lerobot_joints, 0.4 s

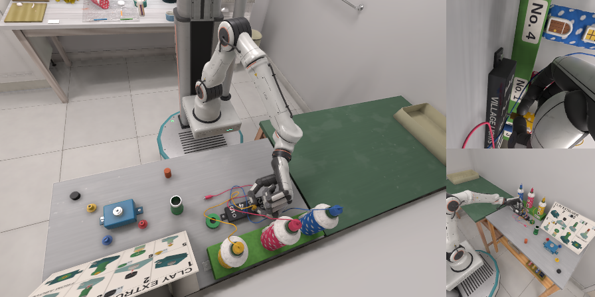R joints -16 14 107 -106 57 28, 719 -53 45, 20 -87 -44, 98 21 4, 0, tips 24 52 155, 26 78 157, 9 63 92, -14 60 82, -31 59 74. Torso joints 154. Base. Camera 860 -307 698, -50 30 -81, 34 93 13
{"j1.pos": -15.7, "j2.pos": 14.0, "j3.pos": 107.2, "j4.pos": -106.4, "j5.pos": 57.3, "j6.pos": 28.4, "grip.pos": 0, "thumb_x.pos": 24.3, "thumb_y.pos": 52.5, "thumb_z.pos": 154.7, "index_x.pos": 26.4, "index_y.pos": 77.8, "index_z.pos": 156.8, "middle_x.pos": 9.4, "middle_y.pos": 63.1, "middle_z.pos": 92.0, "ring_x.pos": -14.2, "ring_y.pos": 60.0, "ring_z.pos": 81.7, "little_x.pos": -31.2, "little_y.pos": 58.9, "little_z.pos": 73.8, "t1.pos": 154.4, "forward.pos": 0.0, "left.pos": 0.0, "turn_left.pos": 0.0}

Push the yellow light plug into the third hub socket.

{"j1.pos": -15.7, "j2.pos": 14.2, "j3.pos": 107.4, "j4.pos": -106.7, "j5.pos": 57.3, "j6.pos": 28.9, "grip.pos": 0, "thumb_x.pos": 24.4, "thumb_y.pos": 56.5, "thumb_z.pos": 152.8, "index_x.pos": 27.1, "index_y.pos": 74.1, "index_z.pos": 154.8, "middle_x.pos": 9.4, "middle_y.pos": 63.1, "middle_z.pos": 92.2, "ring_x.pos": -14.3, "ring_y.pos": 59.9, "ring_z.pos": 81.7, "little_x.pos": -30.4, "little_y.pos": 58.4, "little_z.pos": 74.3, "t1.pos": 154.4, "forward.pos": 0.0, "left.pos": 0.0, "turn_left.pos": 0.0}
